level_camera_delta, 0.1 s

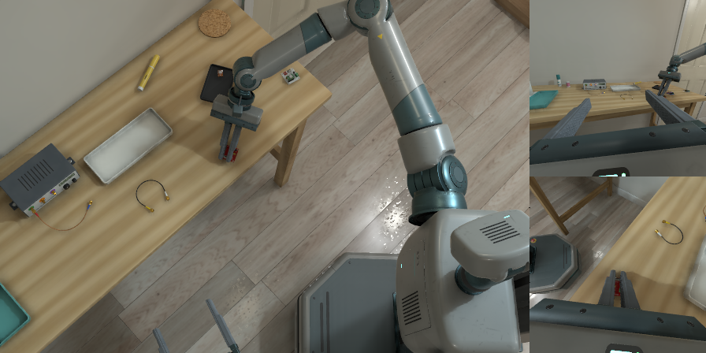R -4 1588 629, -19 82 -54, -94 0 33, 11. L -91 1460 167, -46 7 88, 86 -19 47, 128. Camera 1614, 6 94 34, 100 -7 0

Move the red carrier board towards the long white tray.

R500503501500500500513 L500500501
